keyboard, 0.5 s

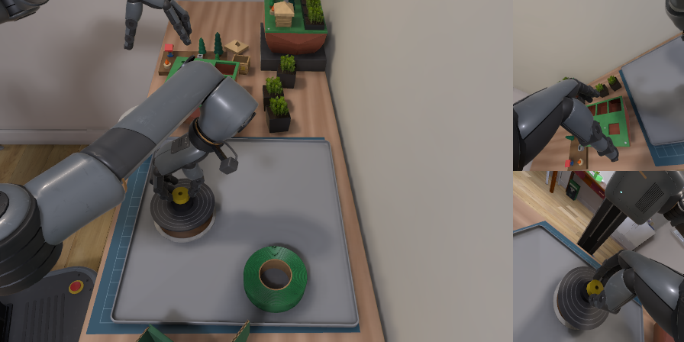R -138 585 445, 0 100 -1, -100 0 -4, 25, tips 16 27 123, 26 69 124, 6 68 124, -14 63 121. L -199 420 715, 0 100 0, -96 0 -28, 96, tips 17 13 122, 29 -106 123, 6 -107 125, -18 -107 121. Camera 670, 1 76 65, 100 -2 0

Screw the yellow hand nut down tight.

R> s1 e55 x15
